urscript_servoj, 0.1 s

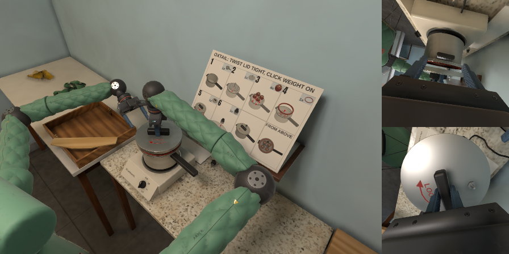R joints 107 14 -83 98 -73 98 -42, 657 153 1027, 0 0 -100, 78 63 0, 24. L joints 94 72 -82 109 142 -72 -63, 676 312 985, -9 -81 -57, 99 -11 0, 85. Torso joints 451. Camera 173 -434 1716, 58 48 -66, 64 -76 1
servoj([1.8650, 0.2505, -1.4494, 1.7181, -1.2680, 1.7117, -0.7400]) # right
rq_move(200) # right
servoj([1.6322, 1.2535, -1.4259, 1.8965, 2.4781, -1.2583, -1.0916]) # left
rq_move(59) # left
set_torso([0.451])

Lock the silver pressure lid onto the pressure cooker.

servoj([1.8657, 0.2501, -1.4489, 1.7169, -1.2675, 1.7126, -0.7399]) # right
rq_move(255) # right
servoj([1.6309, 1.2525, -1.4263, 1.8979, 2.4771, -1.2556, -1.0912]) # left
